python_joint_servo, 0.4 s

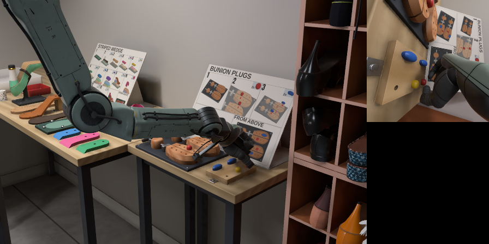R joints 24 13 68 33 -32 -100, 688 -220 34, 45 -55 -71, 77 64 0, 13, tips 22 33 129, 23 79 131, 8 52 89, -13 49 80. Torso joints 773. Camera -414 -841 597, 73 60 -32, 63 -78 -1
arm.servo_j([0.415, 0.222, 1.195, 0.576, -0.553, -1.745])
arm.gripper.move(0.013)
arm.move_thumb(0.022, 0.033, 0.129)
arm.move_index(0.023, 0.079, 0.131)
arm.move_middle(0.008, 0.052, 0.089)
arm.move_ring(-0.013, 0.049, 0.080)
torso.move(0.773)

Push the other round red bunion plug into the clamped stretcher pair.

arm.servo_j([0.414, 0.227, 1.167, 0.593, -0.535, -1.768])
arm.gripper.move(0.006)
arm.move_thumb(0.022, 0.037, 0.129)
arm.move_index(0.024, 0.071, 0.131)
arm.move_middle(0.008, 0.053, 0.089)
arm.move_ring(-0.013, 0.049, 0.079)
